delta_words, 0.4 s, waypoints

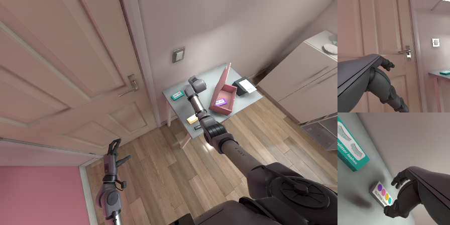R 210 734 590, 42 86 29, -49 -5 87, 58, tips 14 10 124, 24 83 125, 5 83 125, -11 40 66, -27 38 59. L -257 670 88, 29 62 73, 44 59 -67, 96, tips 15 12 123, 26 -105 124, 5 -106 125, -11 -40 66, -27 -38 60. Base. Camera 782, 0 90 43, 100 0 0

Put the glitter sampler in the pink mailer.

R right 17 down 32 away 10 tipaway 0 open 1t500499500i500501500m500501500r500500500l500500499 L right 0t500500500i500500500m500500500r500500500l500500500 B500500500
